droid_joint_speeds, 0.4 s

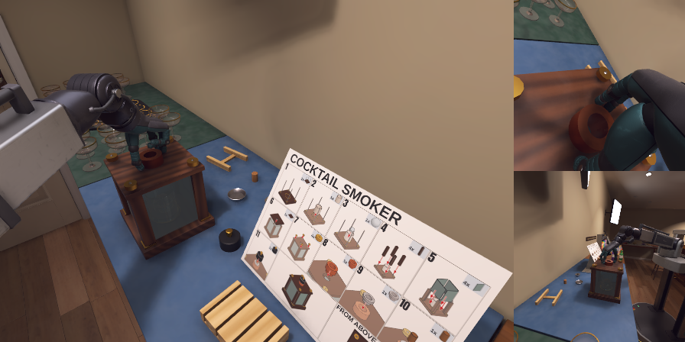R joints -24 97 124 -3 -60 5, 695 302 1082, 0 0 -100, 94 34 1, 70, tips 15 5 122, 24 91 123, 7 90 123, -8 29 71, -17 31 63. Torso joints 706. Base. Camera 366 -294 1457, 65 52 -56, 61 -79 -2

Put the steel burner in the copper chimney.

[0.00, 0.02, 0.002, 0.00, -0.02, 0.00, 0.21, 0.000, 0.000, 0.000, 0.000, -0.003, 0.002, 0.000, 0.000, 0.000, 0.001, 0.002, 0.008, -0.002, 0.002, 0.014, 0.000, 0.000, 0.000, 0.000]
